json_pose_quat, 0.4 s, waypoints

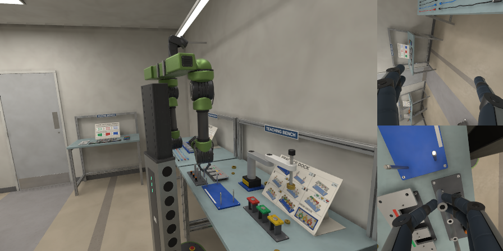R 275 90 934, -4 1 -100, -91 41 4, 7, tips 0 -12 145, 12 11 146, -12 12 147. L 93 632 1133, 3 81 -58, -2 -58 -82, 126, tips 0 75 145, 12 -74 147, -12 -74 147. Base. Camera -520 -1128 1522, 48 86 -16, 87 -49 -6
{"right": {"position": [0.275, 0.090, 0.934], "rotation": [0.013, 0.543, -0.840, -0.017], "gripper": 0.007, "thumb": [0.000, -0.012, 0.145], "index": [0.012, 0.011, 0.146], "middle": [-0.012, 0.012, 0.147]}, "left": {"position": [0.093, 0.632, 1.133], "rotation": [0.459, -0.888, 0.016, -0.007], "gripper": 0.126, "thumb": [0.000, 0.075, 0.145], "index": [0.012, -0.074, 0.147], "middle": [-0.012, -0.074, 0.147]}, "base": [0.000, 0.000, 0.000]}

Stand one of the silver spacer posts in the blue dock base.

{"right": {"position": [0.314, 0.020, 0.991], "rotation": [0.018, 0.534, -0.845, -0.031], "gripper": 0.000, "thumb": [0.000, -0.001, 0.140], "index": [0.012, 0.002, 0.142], "middle": [-0.012, 0.001, 0.142]}, "left": {"position": [0.093, 0.631, 1.134]}}
